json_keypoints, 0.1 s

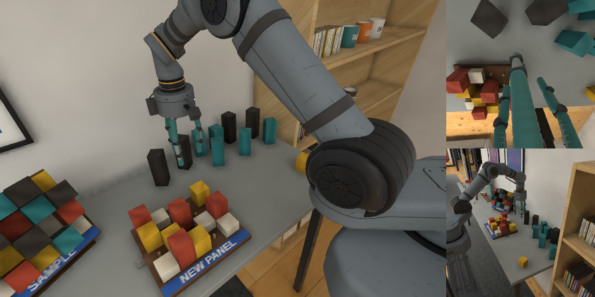R 608 148 158, 0 -1 -100, 68 -73 1, 72. Base. Camera 89 398 557, 65 -50 -57, -63 -77 -5
{"arm": {"points": [607.2, 148.9, 277.8, 576.0, 182.0, 157.5, 639.1, 114.6, 158.0]}, "base": [0.0, 0.0, 0.000]}

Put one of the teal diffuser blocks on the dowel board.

{"arm": {"points": [625.0, 99.6, 276.8, 594.1, 132.4, 156.4, 656.9, 64.8, 157.2]}, "base": [-0.1, 0.0, 0.000]}
